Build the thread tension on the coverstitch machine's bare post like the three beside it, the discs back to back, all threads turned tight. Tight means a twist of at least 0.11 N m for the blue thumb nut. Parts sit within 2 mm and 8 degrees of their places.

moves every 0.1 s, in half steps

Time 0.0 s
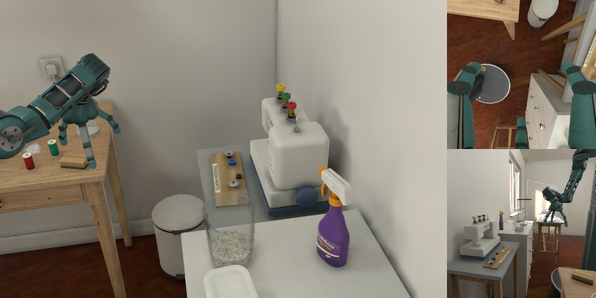C532 R405664526503599512596500473148t500416653i573542653m427542653e383615461

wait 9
R501500498
R506500492500504500500t500506500i495497500m505497500
R517502483501510498500t500512500i490494500m510494500
R531504466504518498500i490494500m510494500
R542504449505526497500t500509500i491495500m509495500
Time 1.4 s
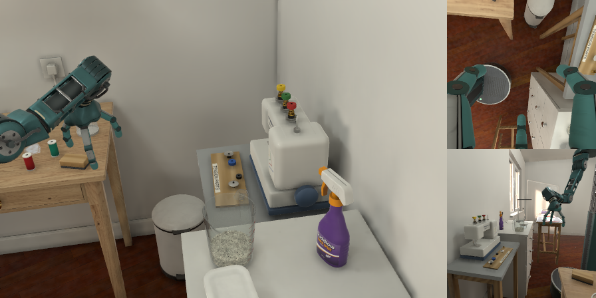C532 R409664523505599513594500466131t500426653i564537653m436537653e383617457

R546502437505532494500t500506500i491495500m509495500
R548502431505534494500t500505500i491495500m509495500
R545500428505536494500t500505500i491495500m509495500
R540496429505536494500t500507500i491495500m509495500
R535494428505534494500t500508500i490495500m509495500
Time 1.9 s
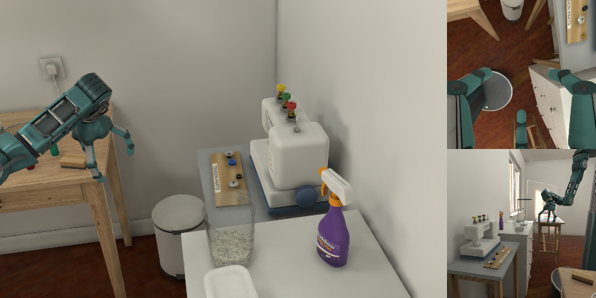C532 R421664505514598515579498438106t500435653i551530653m449530653e378623443

R532494428505534497500t500508500i490494500m510494500
R528492427505536497500t500508500i490494500m510494500
R525488428504536495500t500508500i490494495m510494496
R522486428505534494500t500508499i490494490m510494490
R520486431505534494500t500508499i490494486m510494486
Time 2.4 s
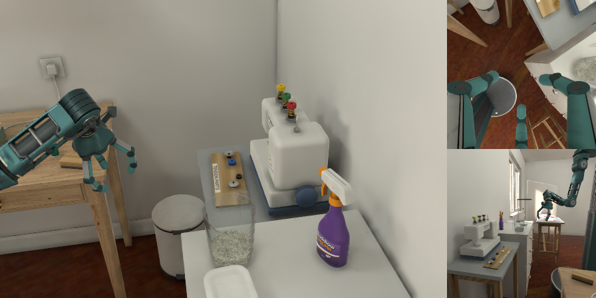C532 R429661485523596515555500417073t500448653i535520649m464521649e370626432

R517484431504536495500t500511496i490494488m510494488
R515484430504536495500t500512492i496498494m504498494
R513484433504534495500t500511489i497498497m503498497
R513482433504534495500t500512488i498499499m502499499
R513482436505536497500t500509495
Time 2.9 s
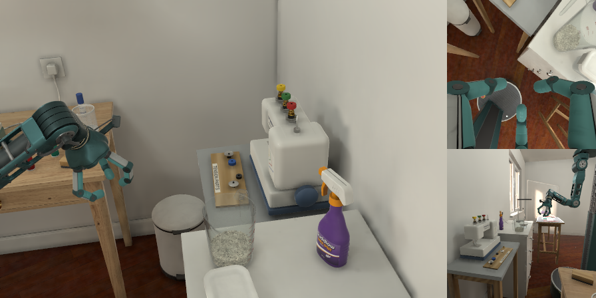C532 R433657467531595510526502403048t500465641i527515637m473516637e361627426

R512482435505536497500t500507498i490494494m510494494
R512482438504536495500t500497501i499500500m501499500
R510482436504536495500t500499497m499500500
R510482436505534497500t500500497
R511484439505534497500t500503498i496498498m504498498
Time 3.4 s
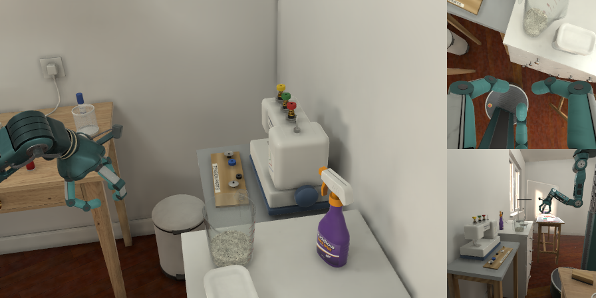C532 R436652450536593505493508401041t500469637i524514637m476514636e354627425

R511484439505536497500t500500499i501501500m499501500
R510484436504536498500t500502499i498499499m502499499
R510486436504534498500t500501500i503502501m497502501
R513486436505534497500t500501500
R512488435505536497500
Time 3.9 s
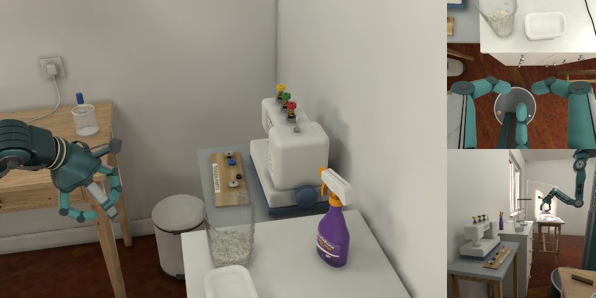C532 R439648432539592498462514408040t500471636i524514636m476514636e352627426

R510488434505536497500
R509488432505536497500
R510490431505536497500
R508490429505534497500
R505492427505534497500
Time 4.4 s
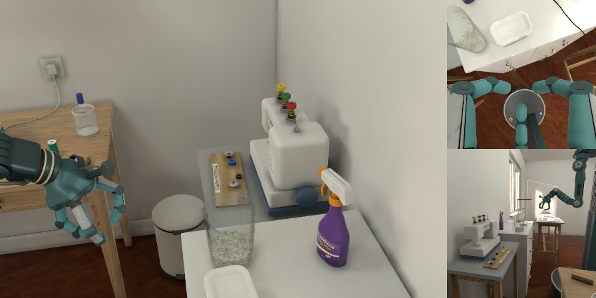C532 R441645414539591490435520426041t500471636i525515636m475515636e353627427

R504492426505536497500
R502492424505536497500
R500492420507534495500
R497492421507534495500
R495494427504532495500
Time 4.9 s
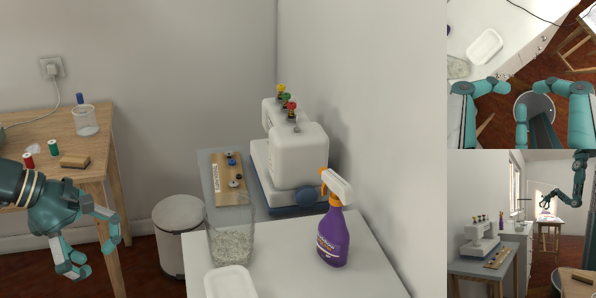C532 R441643393539591484417527452041t500471636i525515636m475515636e357627426

R493494432504530495500
R493494451503522497500
R496496471501514498500
R497498487
hold
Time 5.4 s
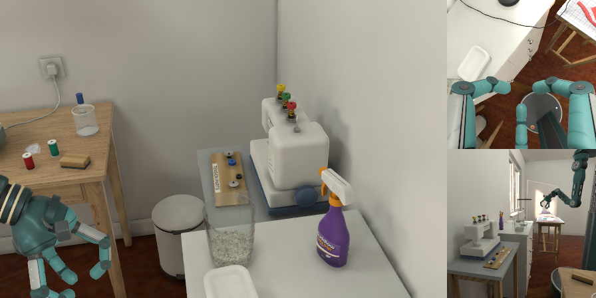C532 R440641381538590480410530468041t500471636i525515636m475515636e359627425

hold
hold
B500500502
B500500508
B500500518
B500500528
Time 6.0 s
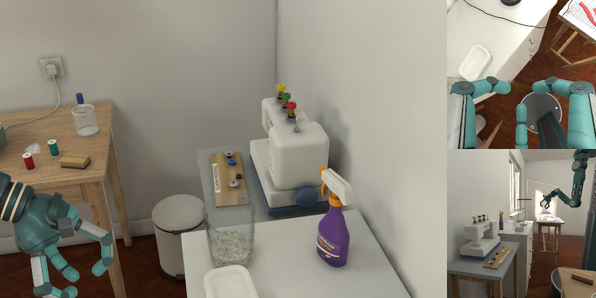C532 R441641384538590480411530466041t500471636i525515636m475515636e359627425

R500500503 B500500537
B500500545
B500500553
B500500560
B500500566
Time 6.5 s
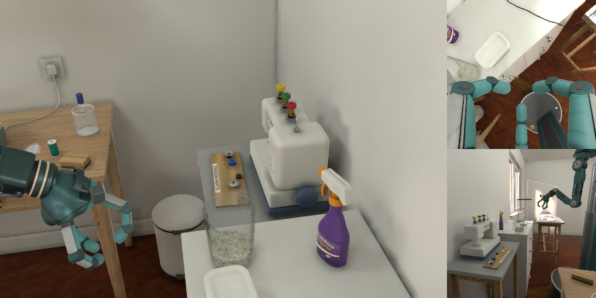C532 R447641403541590487418530451041t500471636i525515636m475515636e358627429

B500500572
R500500503 B500500575
B500500579
B500500582
B500500583
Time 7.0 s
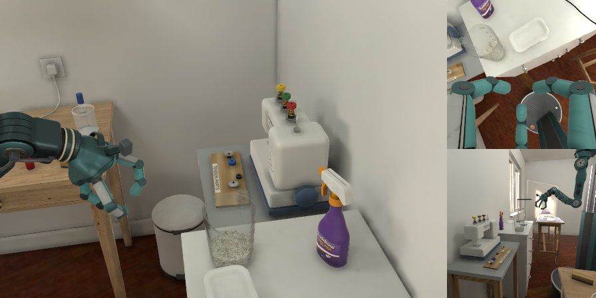C532 R449641434543590499435530430041t500471636i525515636m475515636e357627434

B500500584
B500500582
B500500580
B500500577
B500500572
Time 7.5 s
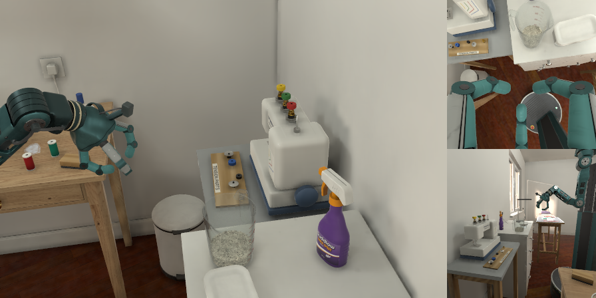C532 R441641467541590512459530414041t500471636i525515636m475515636e353627440

B500500567
R501500498 B500500561
B500500555
B500500547
B500500538
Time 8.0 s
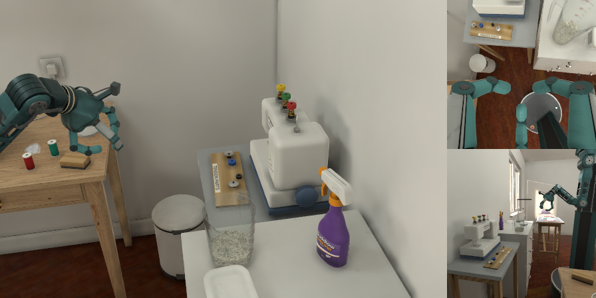C532 R430641488538590521479530407041t500471636i525515636m475515636e350627443

B500500529
R501500498 B500500520
B500500511
R501500498 B502500502
B510500497
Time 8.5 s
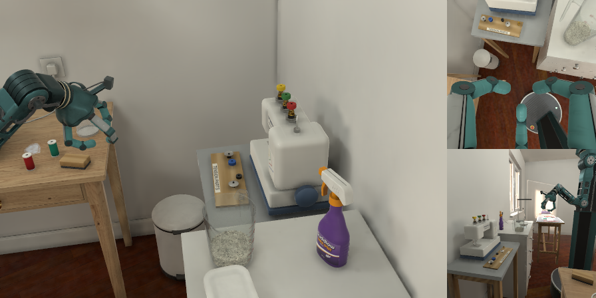C532 R426641494536590523485530406041t500471636i525515636m475515636e349627444

B521500493
B532500491
B542500488
B551499486
B557499484
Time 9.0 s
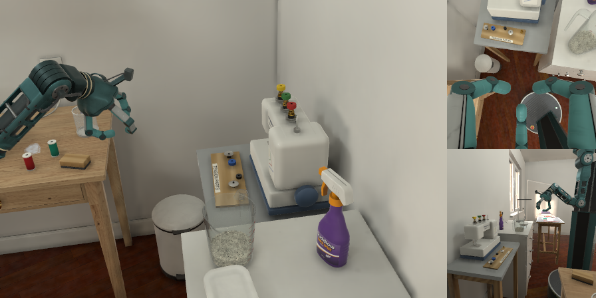C532 R437641507537590522482530406041t500471636i525515636m475515636e359627459

B563499484
B567499483
B568499482
B567499482
B565499483
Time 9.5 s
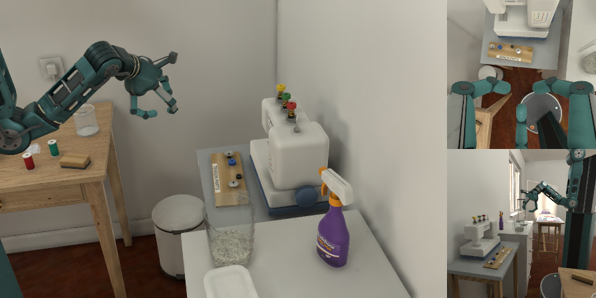C532 R461641530538590519476530408041t500471636i525515636m475515636e379627487

B561499484
B556499486
B548499487
B539499490
B529500493
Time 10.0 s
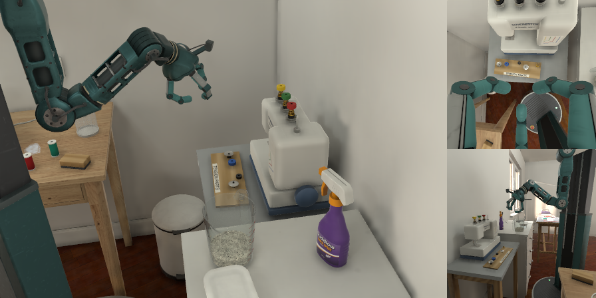C532 R481642548539590517471530409041t500471636i525515636m475515636e397627509

B518500497
B508500498
hold
hold
hold
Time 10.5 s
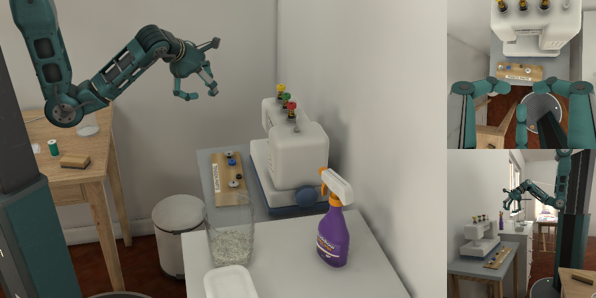C532 R484641550539590517470530409041t500471636i525515636m475515636e400627513

hold
hold
hold
hold
hold
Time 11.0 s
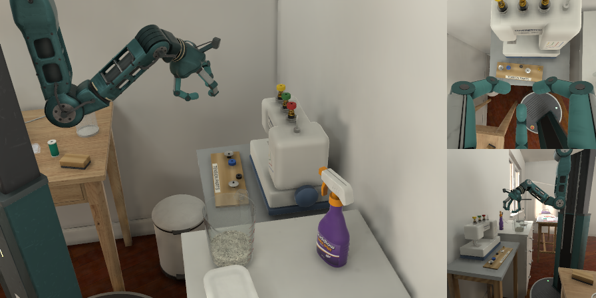C532 R484641551539590517470530409041t500471636i525515636m475515636e400627513

hold
R500506500
R502516501e500516500
R502526501e502530501
R500534500e503540500
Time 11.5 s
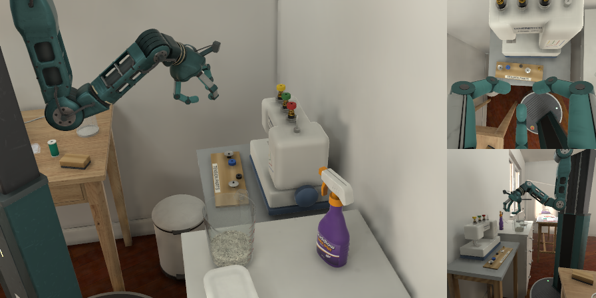C532 R484645551539590517470530409041t500471636i525515636m475515636e400630513

R500542500e498542499
R498552499e494544498
R500554500e493542499
R500546500e497542500
R500540500e502542501
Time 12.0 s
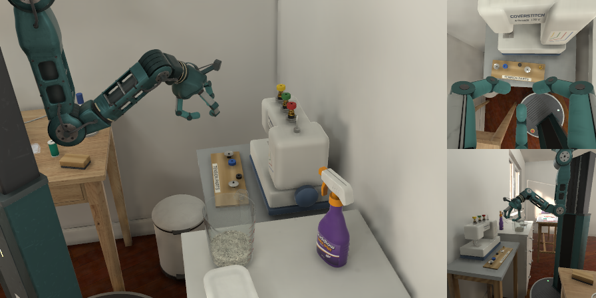C532 R484657550539590517470530409041t500471636i525515636m475515636e399641513

R500540500e502544501
R500542500e500544500
R500542500e500542500
R500540500e500542500
R500542500e500542500
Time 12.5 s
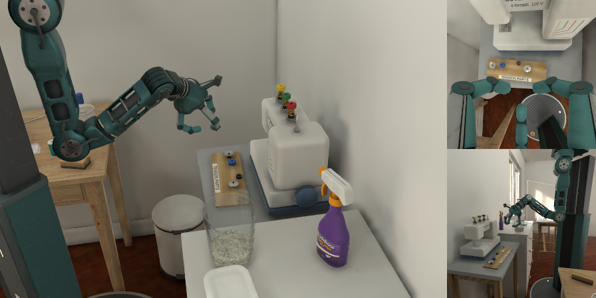C532 R484669550539590517470530409041t500471636i525515636m475515636e399653513

R500542500e500542500
R500544500e500542500
R500544500e500542500
R500542500e500542500
R500540500e500542500
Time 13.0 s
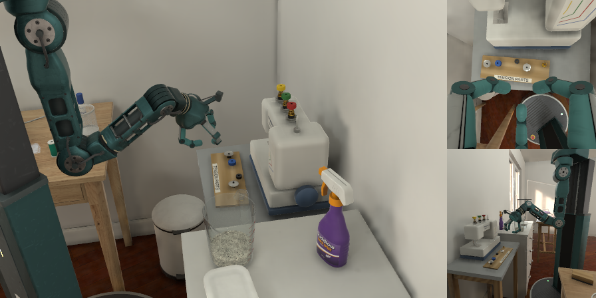C532 R484680550539590517470530409041t500471636i525515636m475515636e399664513

R500540500e500542500
R500538500e502542501
R500540500e500542500
R500542500e500542500
R500538500e503542500
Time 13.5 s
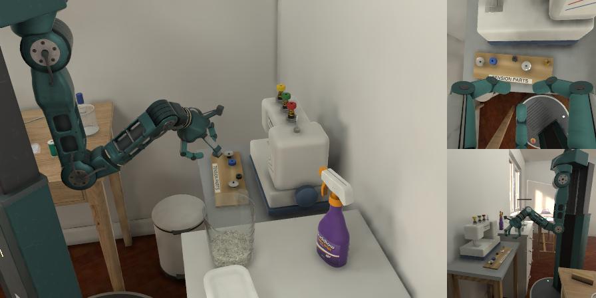C532 R484691550539590517470530409041t500471636i525515636m475515636e399675513

R500528500e507542501
R500516500e506526502
hold
hold
hold
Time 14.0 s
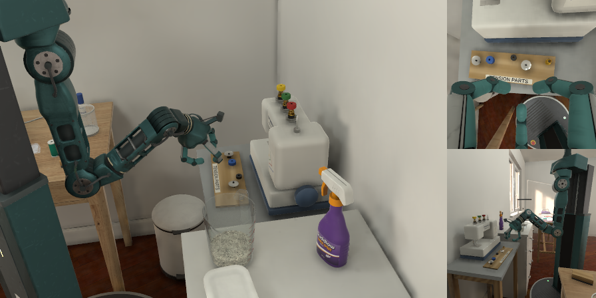C532 R484695550539590517470530409041t500471636i525515636m475515636e400681513

hold
R504504501499496502500
R509508502496492505500
R517514501491484508500
R524522502487478510500
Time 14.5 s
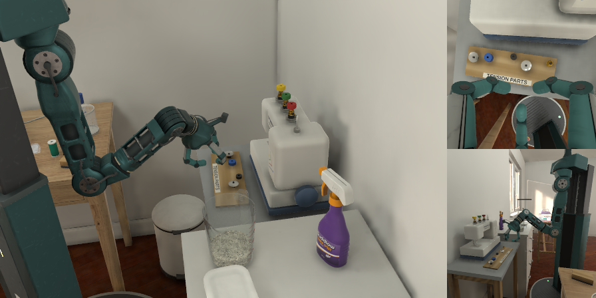C532 R486697551534593516477525406041t500471636i525515636m475515636e404681514

R529524503486472511500
R530526504484470513500
R532528502485470516500
R530528504483470515500
R530528504483470515500
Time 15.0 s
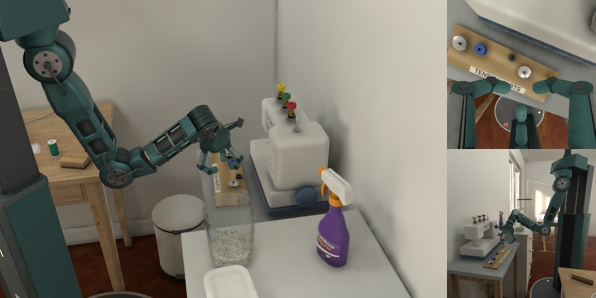C532 R494705551518598509502509400041t500471636i525515636m475515636e422677517

R527528504485470516500
R526534506488478518500
R523538506489488520500
R517534504492496516500
R510522503494500511500
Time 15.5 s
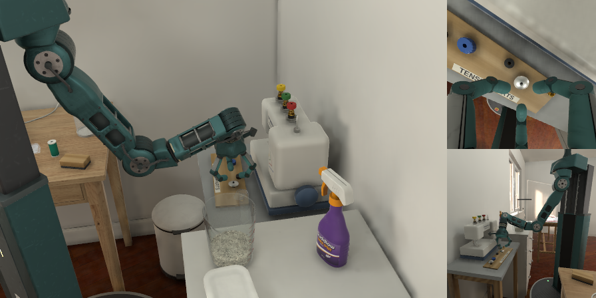C532 R499714552502600501515500401041t500471636i525515636m475515636e437671521

R503510503498500506500
hold
hold
hold
R501510498
R502520501
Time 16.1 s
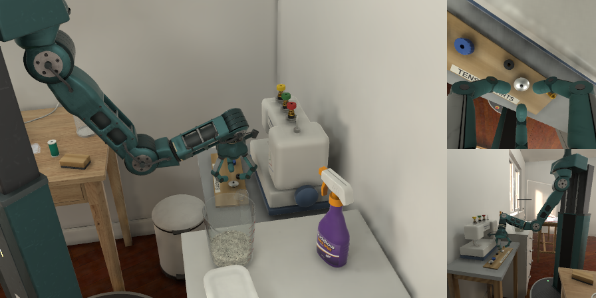C532 R499715552500600500515500401041t500471636i525515636m475515636e439670521

R500526500
R500526500
R500522500
R500518500
R500512500
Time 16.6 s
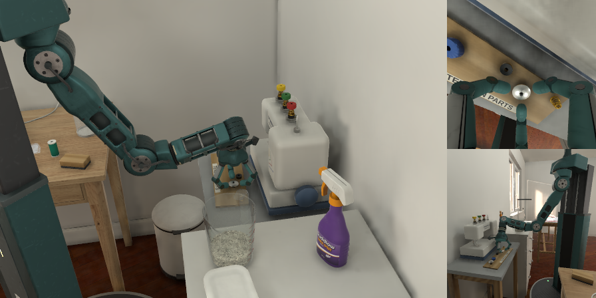C532 R500721553500600500515500401041t500471636i525515636m475515636e438671521

hold
hold
Rt500503500i498499500m502499500
Rt500505500i496498500m504498500
Rt500505500
Rt500504500i496498500m504498500
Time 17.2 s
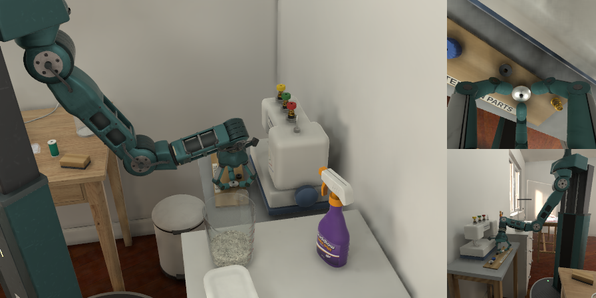C532 R500722552500600500515500401034t500476636i522513636m478513636e438671521

Ri496498500m504498500
Rt500502500i496498500m504498500
Rt500503500i496498500m504498500
Rt500503500i496498500m504498500
Rt500500499i498499499m501499499
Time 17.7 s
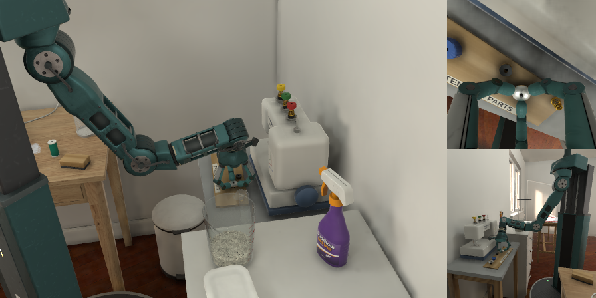C532 R500722552500600500515500401026t500479637i519511637m481511637e438671521

Rt500501498i496498497m504498497
Rt500501498
Rt500503499i496498498m505497498
Rm504497498
hold
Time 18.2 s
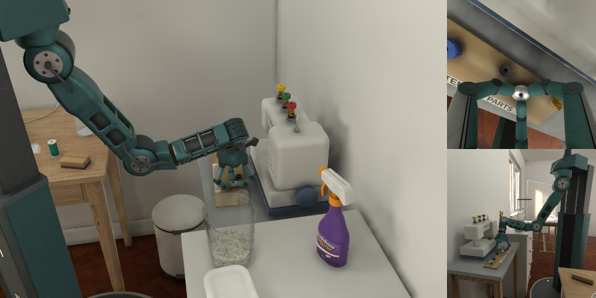C532 R500722552500600500515500401025t500479636i517510636m482510636e438671521

R500500500
R500496500
R500490500
R500484500
R500480500
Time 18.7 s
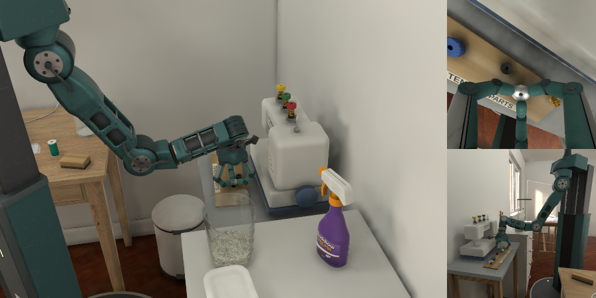C532 R499719552500600500515500401025t500479636i517510636m482510636e438671521

R500478500
R500478500
R500486500
hold
hold
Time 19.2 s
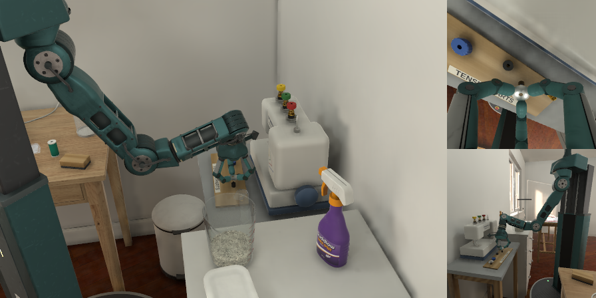C532 R500716552500600500515500401025t500479636i517510636m482510636e439670521

R500488500500500497500
R498474499502502494500
R494462495506506489500
R491454492508512484500
R488450490511518480500
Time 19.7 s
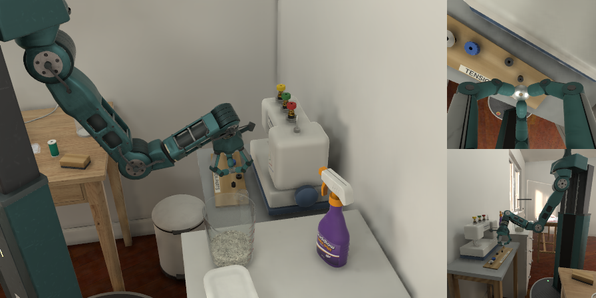C532 R499707551510599504509504400025t500479636i517510636m482510636e435673520

R486450486513522477500
R488446483515522476500
R493440484513522477500
R502430481512524479500
R510422478512528482500
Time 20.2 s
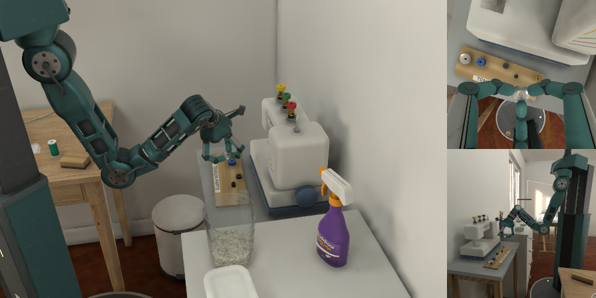C532 R498690547532594512490516402025t500479636i517510636m482510636e424677516

R523412475510528488500
R531406474509526492500i496497498m504496498
R539406475508524493500i496497498m504496498
R540408476508524493500i497497498m504496498
R543408476509524492500i497497498m504496498
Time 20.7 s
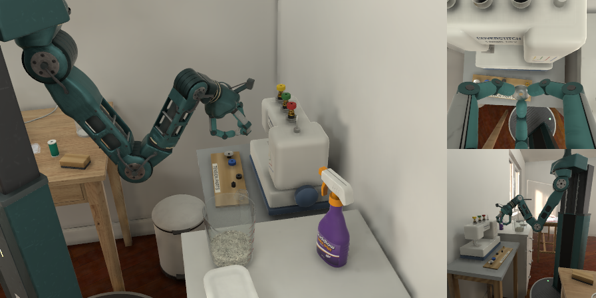C532 R507665540542590511469526409024t500479636i517510636m483510636e436672515

R545410477509526495500i497497497m503496497
R548422482507526501500i497497497m503496497
R550436489505524509500i497497497m503496497
R548450495503524518500i497497498m503496498
R547462499503522525500i497497498m503496497
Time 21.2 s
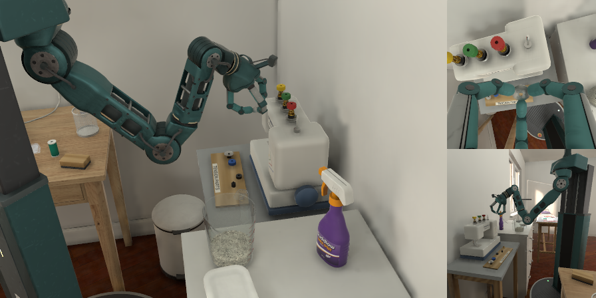C532 R520648536537593507447527420024t500479636i517510636m483510636e456659516

R543470501501520527500i497497498m503496497
R540476502501518524500i497497498m503496498
R529484503502512517500i497497498m503496498
R517492501501508508500i497497498m503496498
R507496501500504503500i497497498m503496498
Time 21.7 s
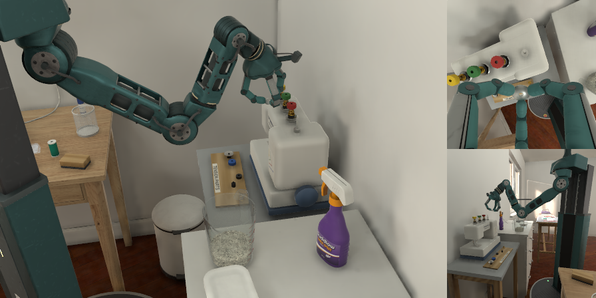C532 R527643537521598504433518427024t500479636i517510636m483510636e467646518

Ri497497498m503496498
Ri497497498m503496498
Rt500503498i497497498m503496497
R501500498i497497498m503496497
R510500498499500504500i497497498m503496497
R523500493498500509500i497497498m503496498
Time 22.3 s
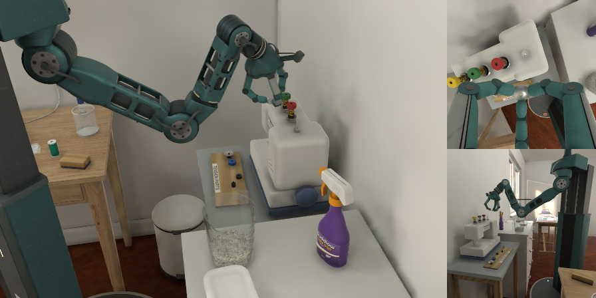C532 R529643536519598504433516428024t500479636i517510636m483510636e468645518

R549500488496500515500i497496498m503496498
R567502485495500519500i497496498m503496498
R567506485496500520500i497496498m503496498
R555512486498500519500i497496498m503496498
R534524489497500513500i497496498m503496498
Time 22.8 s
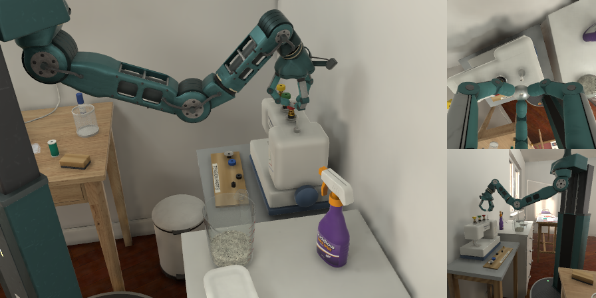C532 R543645532502600501431502427024t500479636i517510636m483510636e477630517

R517532495i497496498m503496498
R506532499499500502500i497496497m503496497
R500526500i497496497m503496497
R500516500i497496497m503496497
Ri497496498m503496498
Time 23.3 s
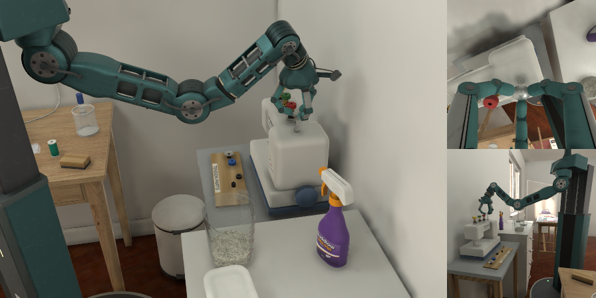C532 R544652532500600500431500427024t500479636i517510636m483510636e477630516

Ri497496498m503496498
Ri497496498m503496498
Ri497496498m503496498
R500506500i497496498m503496498
R500510500i497496498m503496498
R499512502i497496498m503496498
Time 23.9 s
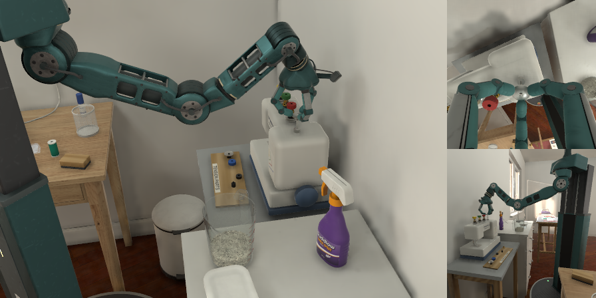C532 R544653532500600500431500427024t500479636i517510636m483510636e477631516

R499512502i497496497m503496497
Ri497496497m503496497
Ri497496497m503496497
Ri497496498m503496498
Ri497496498m503496498
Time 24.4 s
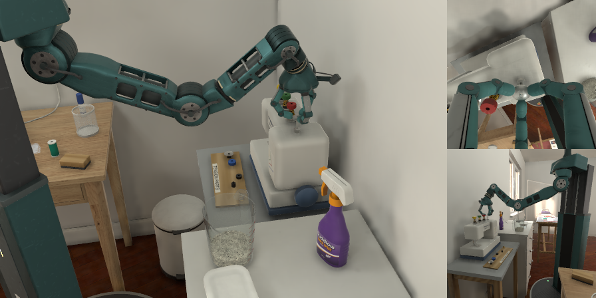C532 R544655532500600500431500427024t500479636i517510636m483510636e476632517

R500500500i497496498m503496498
R500504500i497496498m503496498
R500510500i497496498m503496498
R501512498i497496498m503496498
R503510500i497496498m503496498
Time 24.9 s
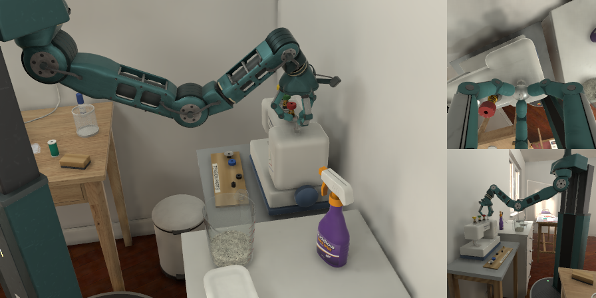C532 R544656532500600500431500427024t500479636i517510636m483510636e476633516

R500508500i497496498m503496498
R497506500i497496498m503496498
Ri497496498m503496498
R500502503t500503499i497496498m503496498
Ri497496498m503496498
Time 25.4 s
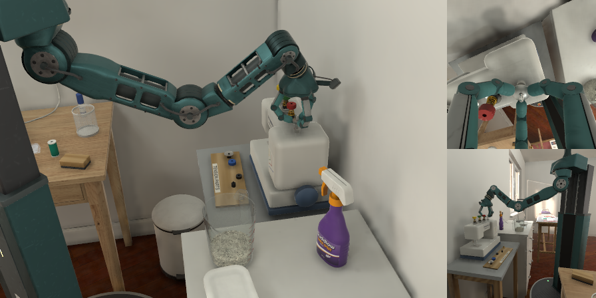C532 R544658532500600500431500427024t500479636i517510636m483510636e475634516

R500500497i497496497m503496497
R500504497i497496497m503496497
R500510500i497496497m503496497
R500512500i497496497m503496497
R500510500i497496497m503496497
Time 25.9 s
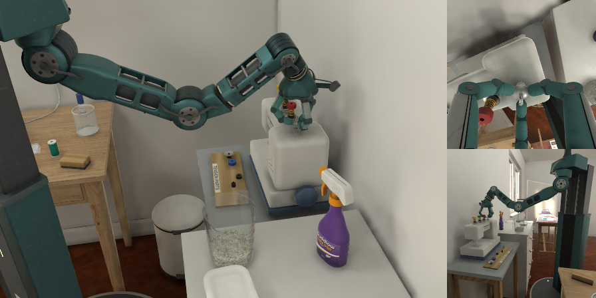C532 R544659532500600500431500427024t500479637i517510636m483510636e475634516

R500510500i497496497m503496497
R500510500i497496497m503496497
R500510500i497496498m503496498
R500510500i497496498m503496498
R500512500i497496498m503496498
